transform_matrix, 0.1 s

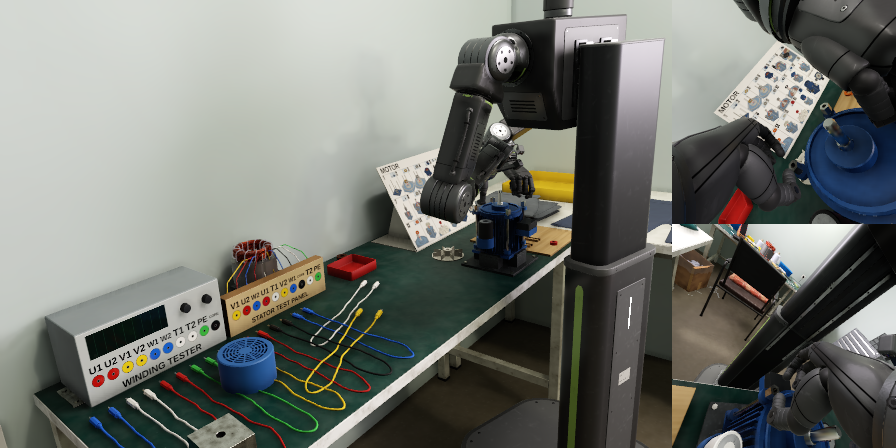R 219 -102 191, -10 3 -99, -96 26 10, 10, tips 14 23 90, 15 56 92, 5 36 62, -9 34 56, -18 32 50. L 290 15 190, 10 -2 -99, -96 24 -11, 10, tips 14 -24 90, 14 -55 92, 6 -37 62, -8 -33 56, -18 -33 50. Base. Camera -779 1151 627, 81 -50 -29, -55 -83 -8
right matrix: -0.259 -0.961 -0.099 0.219 -0.966 0.257 0.027 -0.102 -0.001 0.103 -0.995 0.191; gripper: 0.010; thumb: 0.014 0.023 0.090; index: 0.015 0.056 0.092; middle: 0.005 0.036 0.062; ring: -0.009 0.034 0.056; little: -0.018 0.032 0.050
left matrix: -0.244 -0.964 0.104 0.290 -0.970 0.243 -0.022 0.015 -0.004 -0.107 -0.994 0.190; gripper: 0.010; thumb: 0.014 -0.024 0.090; index: 0.014 -0.055 0.092; middle: 0.006 -0.037 0.062; ring: -0.008 -0.033 0.056; little: -0.018 -0.033 0.050
base: 0.000 0.000 0.000

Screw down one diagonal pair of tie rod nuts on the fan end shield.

right matrix: -0.267 -0.958 -0.100 0.220 -0.964 0.266 0.028 -0.104 -0.001 0.104 -0.995 0.185; thumb: 0.014 0.024 0.090; index: 0.015 0.055 0.092
left matrix: -0.244 -0.964 0.105 0.290 -0.970 0.243 -0.022 0.015 -0.004 -0.107 -0.994 0.184; gripper: 0.011; thumb: 0.014 -0.023 0.090; index: 0.015 -0.055 0.092; ring: -0.009 -0.033 0.056
